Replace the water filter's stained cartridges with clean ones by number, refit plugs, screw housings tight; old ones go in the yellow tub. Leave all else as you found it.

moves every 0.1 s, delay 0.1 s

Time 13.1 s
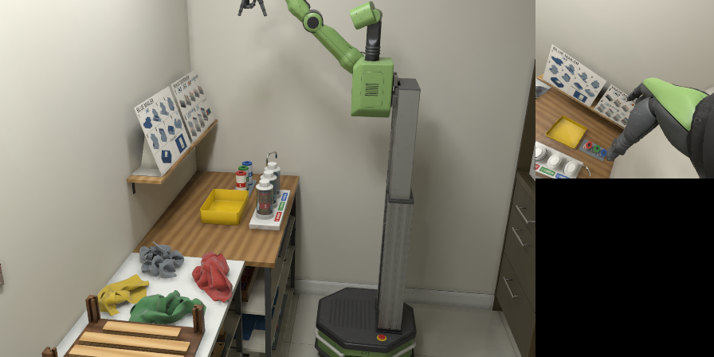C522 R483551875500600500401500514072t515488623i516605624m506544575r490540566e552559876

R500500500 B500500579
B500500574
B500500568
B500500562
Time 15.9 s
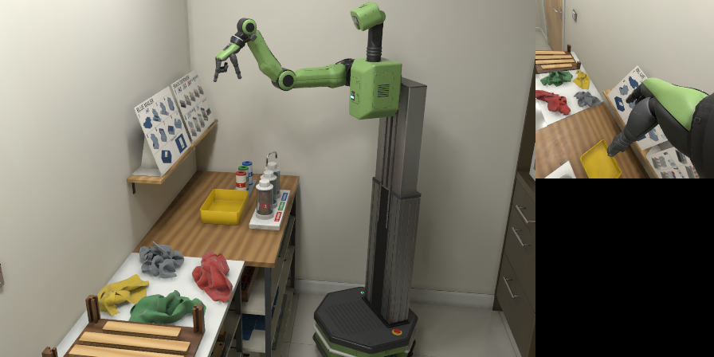C522 R459612805504600499407503463064t515493625i516600626m506544575r490540566e519620834

R509561509
R512561511
R514560512500500500500
R516559512
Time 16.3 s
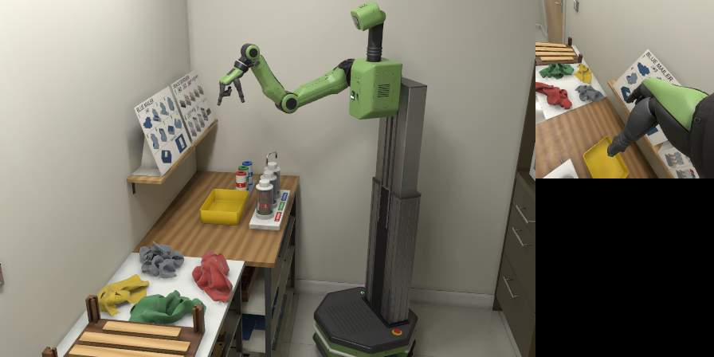C522 R462637808503600497407502463064t515493625i516600626m506544575r490540566e523645837

R519559513500501500500
R520558513
R521558514
R521558514501501499500
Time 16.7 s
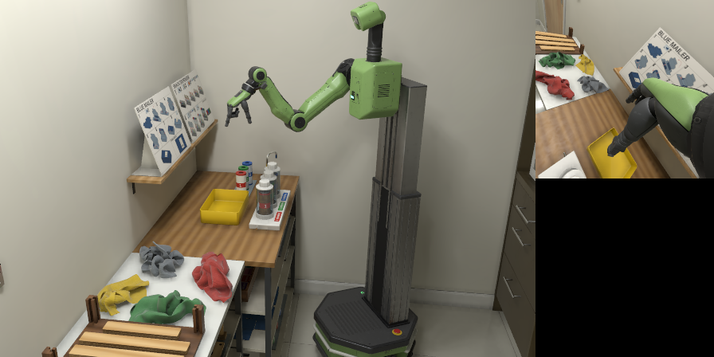C522 R469662814503600497407502464064t515493625i516600626m506544575r490540566e534668842

R522558514501501499500
R522557514501501500500
R522557514
R523557514501501501500
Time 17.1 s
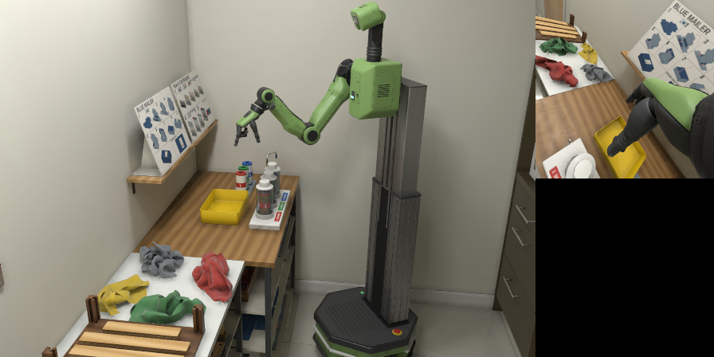C522 R478686819503600498406502465064t515493625i516600626m506544575r490540566e550685849

R524557515501502501500
R525556515
R525552515501501501500
R524544513501501502500
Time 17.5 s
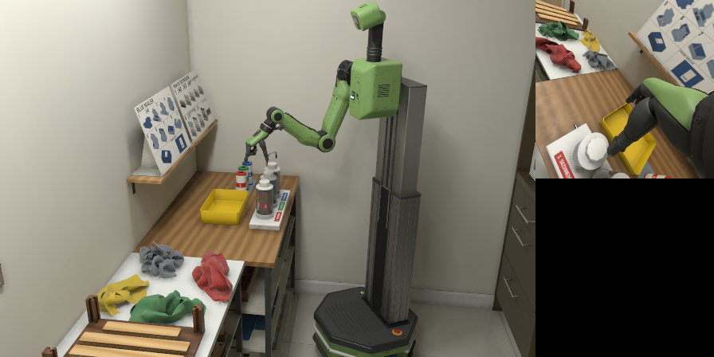C522 R488709826502600499406502467064t515493625i516600626m506544575r490540566e569696857

R520534511
R512520507
R504508503
R500501500
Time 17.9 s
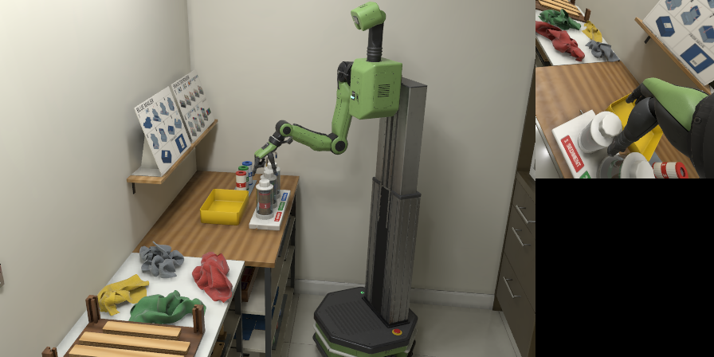C522 R496724830500600500405500468064t515493625i516600626m506544575r490540566e583700862

hold
hold
hold
hold
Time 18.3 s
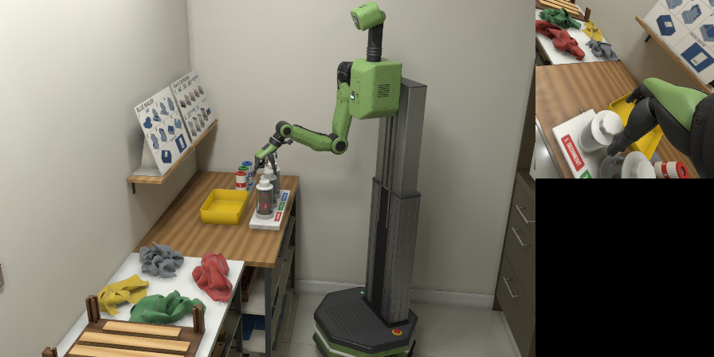C522 R496724830500600500405500468064t515493625i516600626m506544575r490540566e583700863

R499509499494508499500t500503500i500498500
R498518498489516497500t500511500i500491500
R499525500485522497500i500491500
R499525502482524498500t499509499i499491499
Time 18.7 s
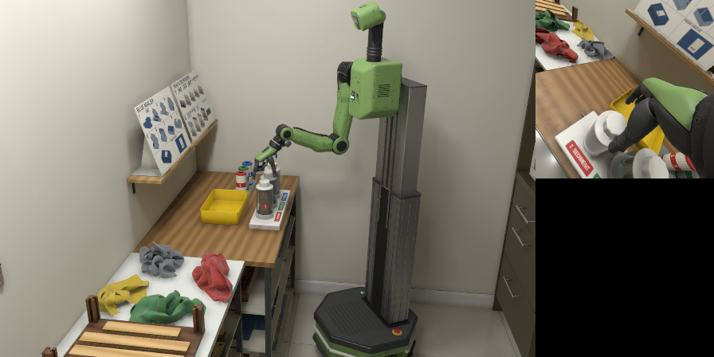C522 R496729829502599490402500482053t515500625i516593626m506544575r490540566e585700863

R501519503483523499500t499509499i499491499
R501510503485519500500t500511500i500490500
R500504502490512500500t500512500i500488500
R500502501495506500500t500511500i500488500
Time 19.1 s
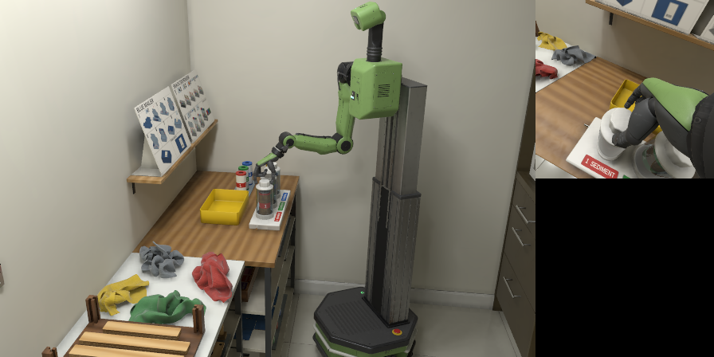C522 R496735829497595468401501512036t515512624i515582625m506544575r490540566e590701867

Rt500497500i500488500
Rt501502500i501497500
Rt502522496i502480495m500500497r500500498
R500500500502498500500t504542488i505465486r500500497
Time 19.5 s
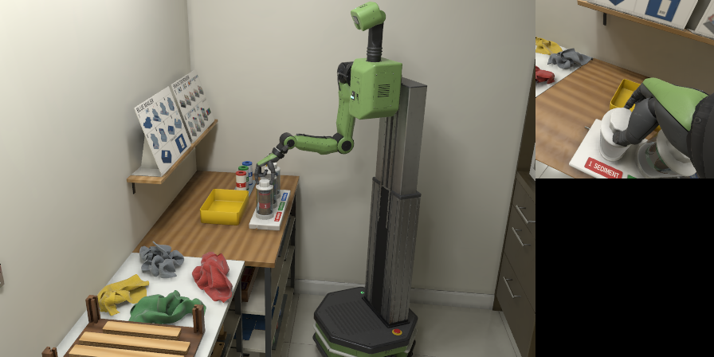C522 R496736829496594465401501515031t514513625i515573626m506544574r490540566e591701868

R500499498509489500500t505550481i506457479m500500497
R499499496518478501500m500500497r500500497
R499498494524467503500t504551479i506454476m500500497r500500497
R500498492527460505500t500550479i507454477m500500497
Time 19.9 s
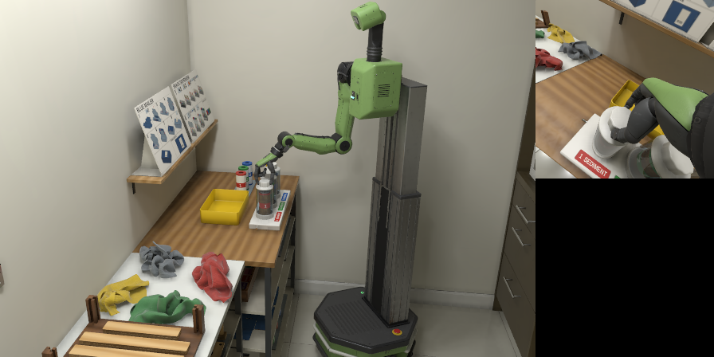C522 R496736830501598481400500494027t522516624i515572625m506544570r490540562e589701866

R502499491527457509500t495549479m500500497r500500497
R503499490526457512500t490547480i509453477m500500497
R504500491523462514500t487546481i509452476m500500497r500501497
R504501492519468514500
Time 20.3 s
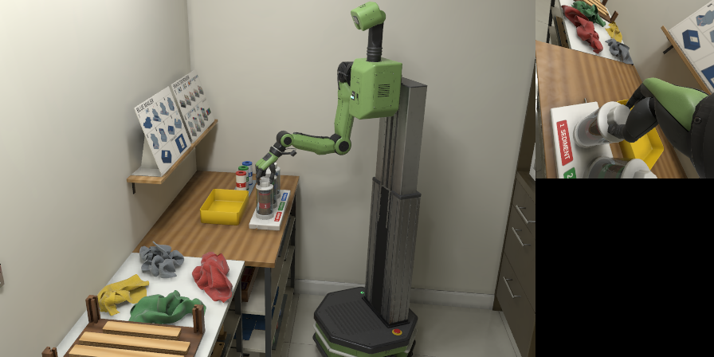C522 R496735830488598516419500441024t527520624i514575625m506544566r490540559e587700861

R502501495511481510500t491544481i509449475m500500497r500501498
R499501497504492505500
R498500498
Rt500546481i507450476m500501499r500501499
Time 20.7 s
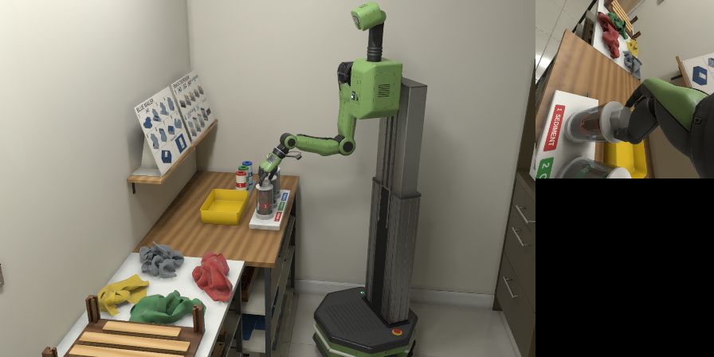C522 R497736828473593524435501424026t515518624i515574624m506544563r490542557e591701859

Rt500537488i505461485
Rt500514498i501486498
R498499500500501499500t501500500i499501500m500499501r500499501
R497498502496508495500t501500499i499504500
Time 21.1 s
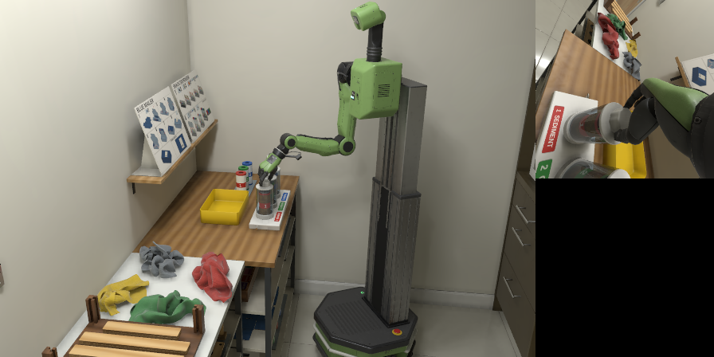C522 R497736828472593524435500424029t513515625i516573625m506545563r490543556e592701859

R496498503490517491500t502500499i500505500
R495497503485524488500t502499499i500505500
R496498503484528488500t502489500i500513501m500500505r500499504
R497498504485526490500t502481500i500519501m500500506r500499505
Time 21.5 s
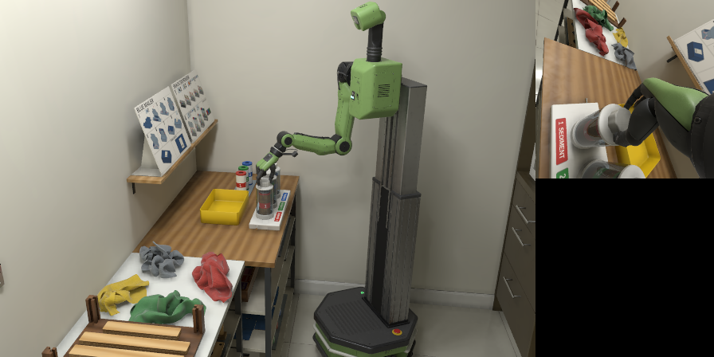C522 R496735828490599514418500443034t514512624i516579625m506544564r490541557e588700860

R500499503487522493500t501484500i500514500m500500506r500499506
R510501498492510497500t500494500i500505500m500500506r500500505
R520503493497499501500t500502500r500500504
R524502491500493503500m500500503
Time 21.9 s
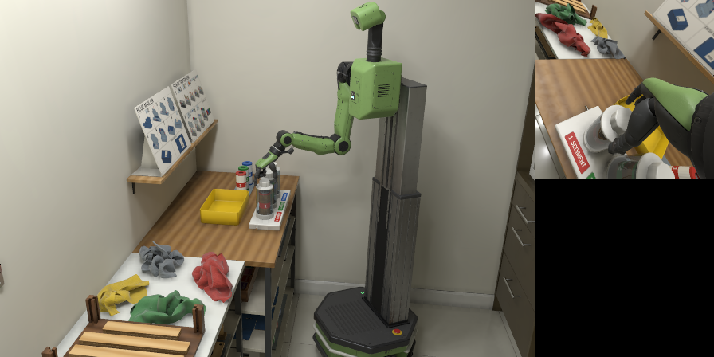C522 R498735828500600500407500464057t515497624i515594625m506543572r490540564e587700862

R523502493501493504500
R521502498501494505500m500500501
R520504502501496506500
R512509505
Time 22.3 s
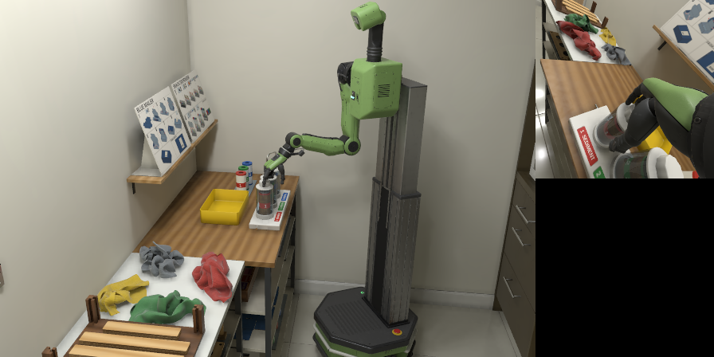C522 R507736826493600501411494456054t515499624i515594626m506543574r490540566e598701860

R505514506500501502500
R506512507499503502500i500501500
R512510510498504501500i499500500
R512508515497505501500
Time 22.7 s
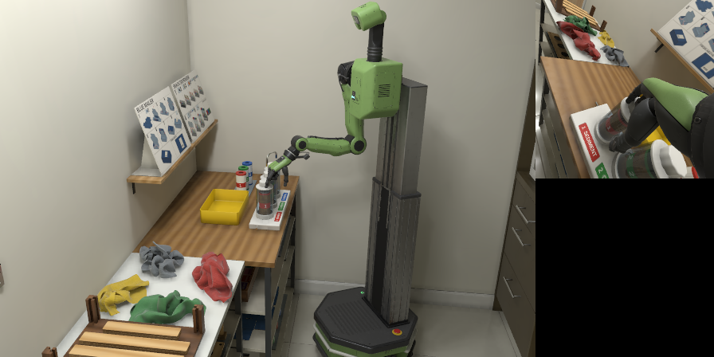C522 R511739828487599500410489457057t515499624i516600624m506543574r490540566e605701862

R509506519497507500500i498490501
R504505522496509499500i497487502
R497504525496510497500i492485502
R488504525496511495500i489484502
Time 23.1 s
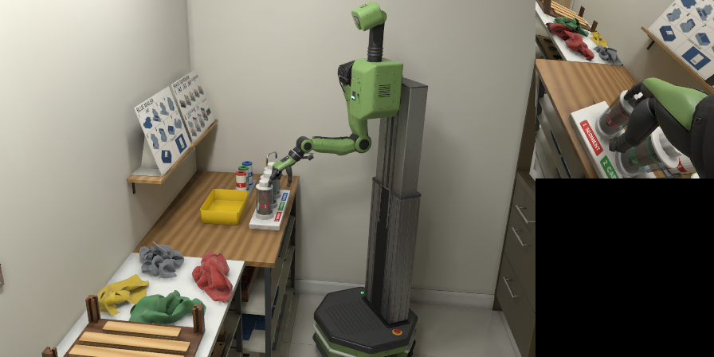C522 R514739831485599495407484465058t515499624i525601624m506543574r490540566e611700867

R480505525497511494500i486487501
R473508521499510492500i488496499
R471509511500507491500i492506499
R474509499502503491500i496511499
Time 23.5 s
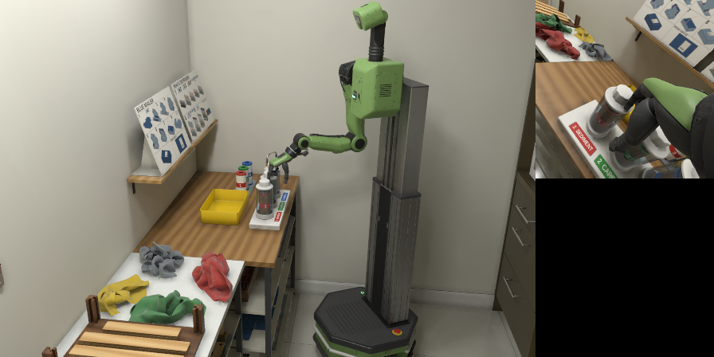C522 R509737838488599492404486477047t515499624i513579626m506543574r490540566e607700873

R480509489504498492500i496515499
R486509483505494493500i497514499
R492507481505492495500i499508499
R499506483505490497500i500503500
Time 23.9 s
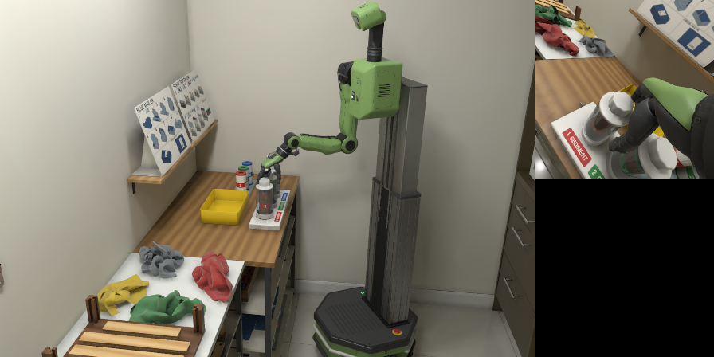C522 R501738834494600496404493474056t516499624i511596625m506543574r490540566e596701869

R505505484505489499500i501500500
R511505486504490500500i502499500
R516505488503491501500i503496501
R520505493502494501500i504493502
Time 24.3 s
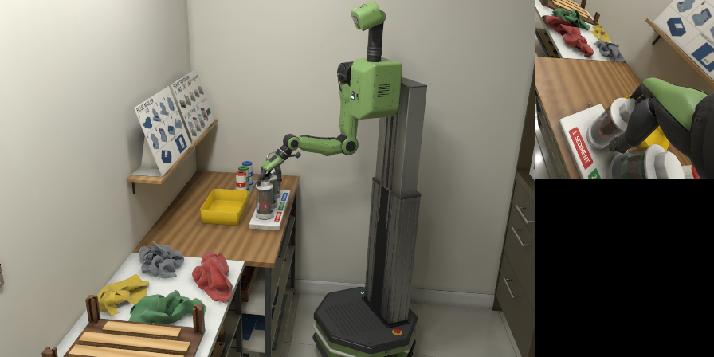C522 R503738828492600500408493461058t515499624i511602623m506543574r490540566e596701863

R522505498501496502500i505491503
R522505505500500502500i504488503
R520505511498503501500i503486503
R515506515497506500500i501484503
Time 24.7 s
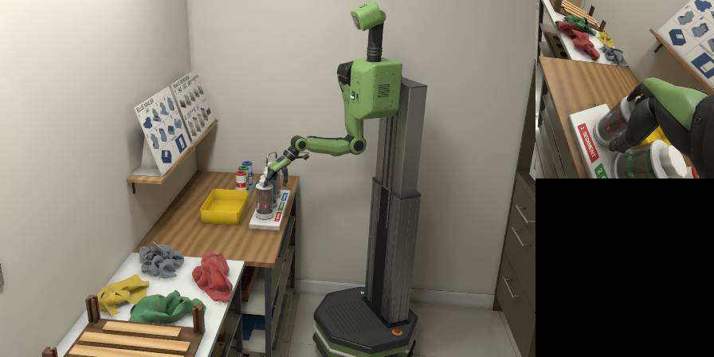C522 R510739828487599499410488457059t515499624i517604623m506543574r490540566e605701863

R509506519497507500500i499482503
R502506522496509498500i496481503
R495506524496510496500i493480502
R487506525497511494500i490482501
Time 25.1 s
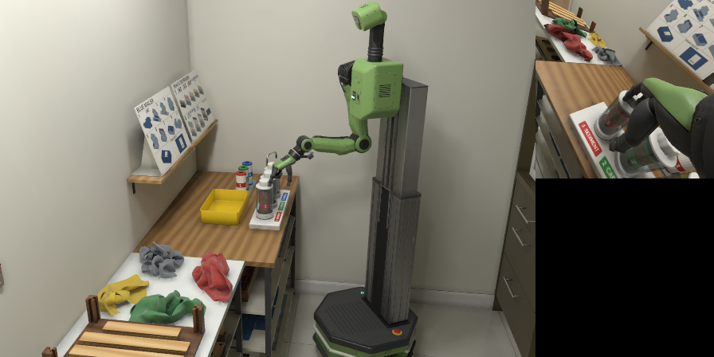C522 R514738831484599495407483467055t515499624i525595626m506543574r490540566e611700867

R480508524498510493500i490489500
R475510516499508491500i493498499
R474510506501505490500i495506499
R477510496503501491500i497512500
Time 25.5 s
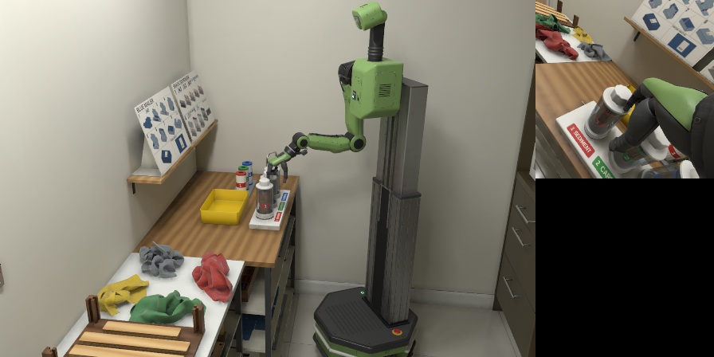C522 R508736838488599492403486478045t515499624i514575625m506543574r490540566e606701873

R481510488504498492500i498518500
R487510482505494493500i498522500
R492510478506491495500i500518499
R500508478506489497500i501508499
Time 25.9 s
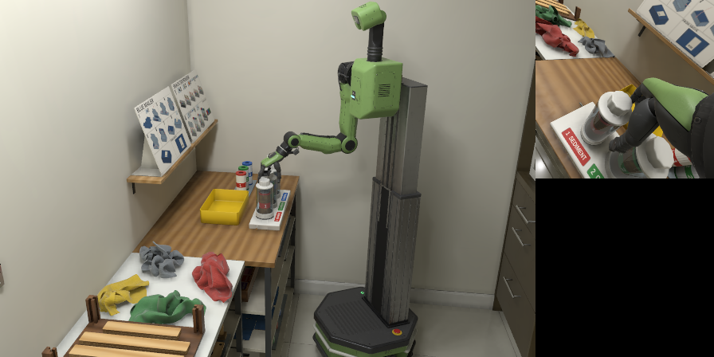C522 R501737834494600496404493473055t516499624i511595625m506543574r490540566e595701869

R507506482505489499500i503503500
R513505488504490500500
R516505491503492501500i505497501
R519505494502494501500i505493502
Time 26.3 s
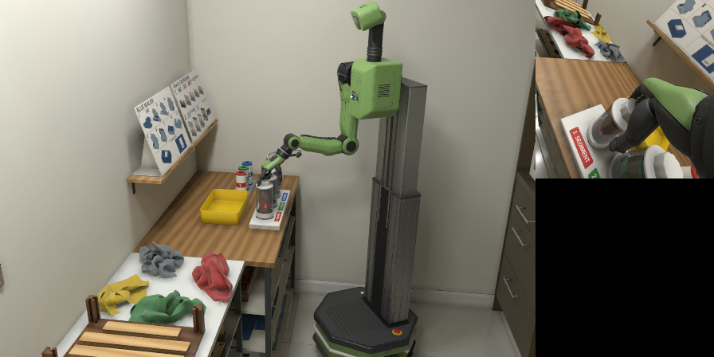C522 R504738828492600500409493460059t515499624i512604623m506543574r490540566e596701863

R522505498500497502500i505490503
R522505505499501502500i504487503
R520505512498503501500i502485503
R514505517497506500500i500483503
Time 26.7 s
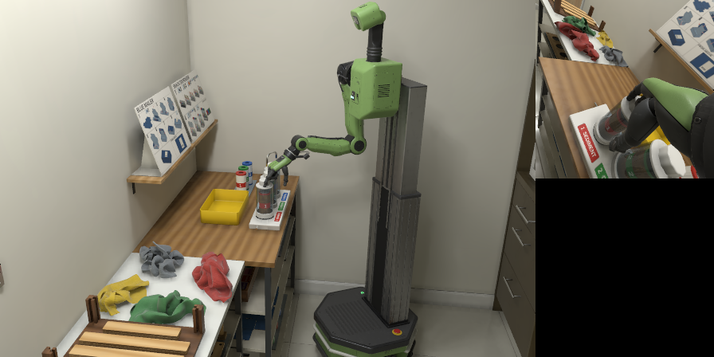C522 R511738828487599499410488458059t515499624i518604623m506543574r490540566e606701863

R508506520496508499500i498482503
R500506522496509498500i495481503
R493507523496510496500i492481502
R485508524497511494500i490485501
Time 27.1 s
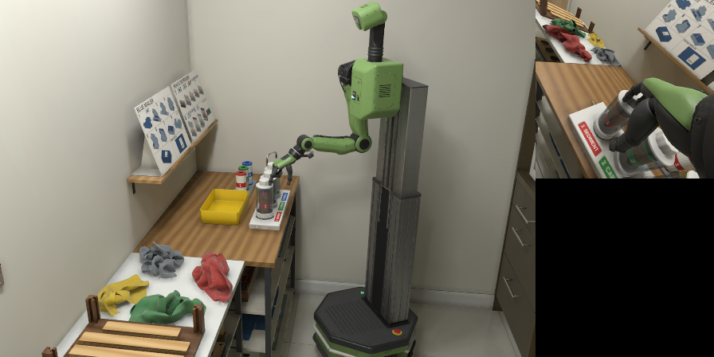C522 R514737832484599494407483467054t515499624i524593626m506543574r490540566e612700868

R478509522498510492500i490492500
R474510513500507491500i493500499
R474510503502504490500i495507499
R478510494504500491500i497513500
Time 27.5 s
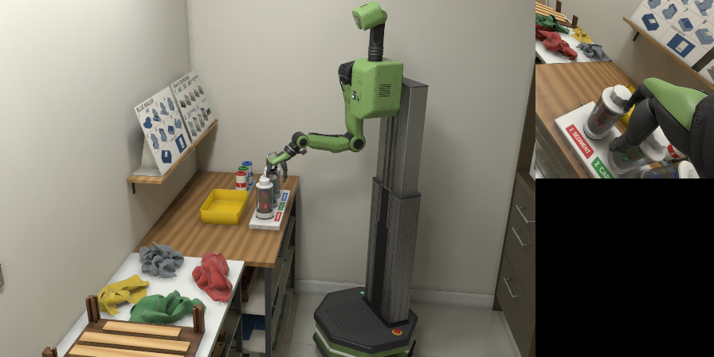C522 R507736838488599492403486478045t515499624i513576626m506543574r490540566e605701873

R482510488504497492500i498517500
R489511487503497493500i498519499
Ri501512498
Ri502506499
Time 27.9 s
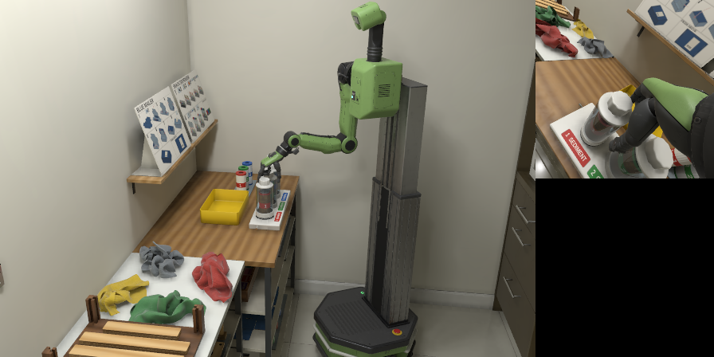C522 R501736835494600495403492476055t516499624i511595625m506543574r490540566e595701869

Ri503503500
R500506502501500497500i503501501
R499504501i503498501
R497496500501501497500i502497501
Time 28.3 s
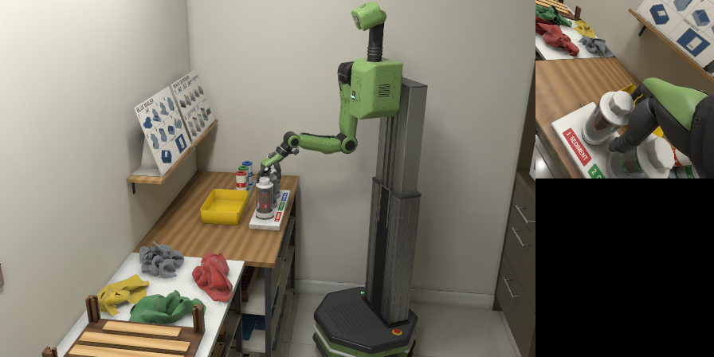C522 R502736835494600495403493475057t515499624i514600624m506543574r490540566e595701869

R494485499i502496501
R487476488503495497500i502496501
R483473477505490496500i500497501
R487482480504491497500i499498500
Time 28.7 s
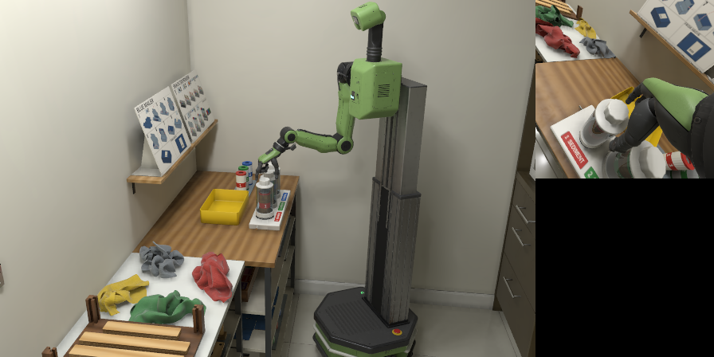C522 R498730832498600498404497471055t515499624i516595625m506543574r490540566e591701867

R494493491
R500500499
hold
hold
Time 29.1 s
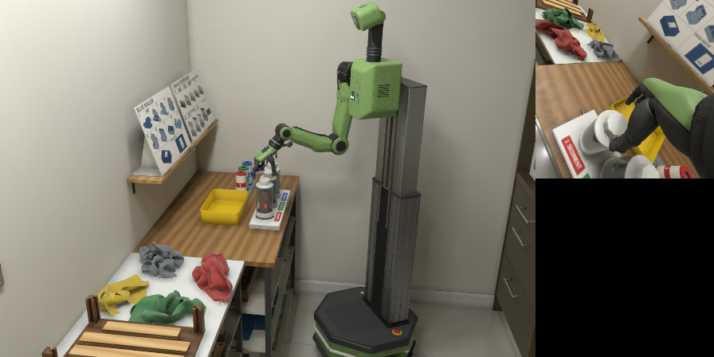C522 R496727829500600500406500466054t515499624i515594625m506543574r490540566e584700862

hold
hold
R500501499
R500501500
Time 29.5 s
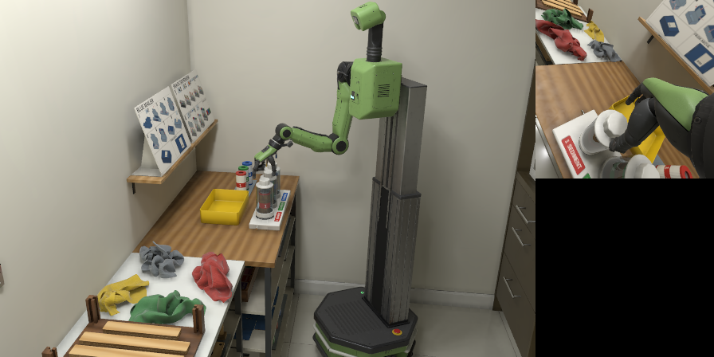C522 R496727829500600500406500466054t515499624i515594625m506543574r490540566e584700862

hold
hold
hold
Ri500501500m500500501
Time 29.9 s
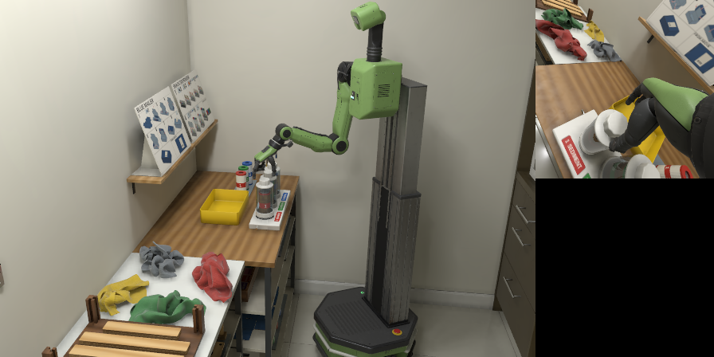C522 R496727829500600500406500466054t515499624i515594625m506543574r490540566e584700862

Rt500497500i502504500m499501511
Rt500493500i505508500m498512533
Rt500490500i507509500m499542547
Rt500492499i507507499m501555539
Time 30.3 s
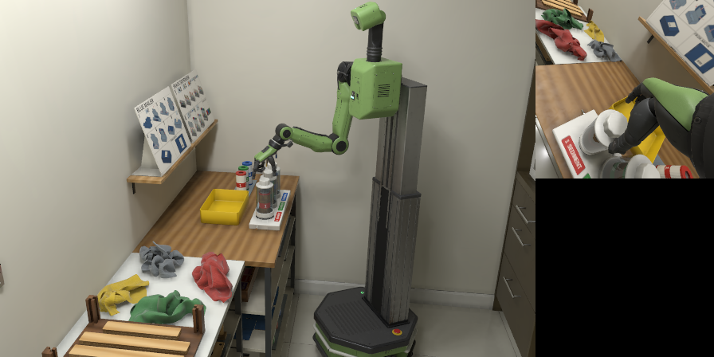C522 R496727829500600500406500466065t515494624i518600625m505547597r490540566e584700862

Rm502550517
Ri502502499m502528502
hold
Rt500499500
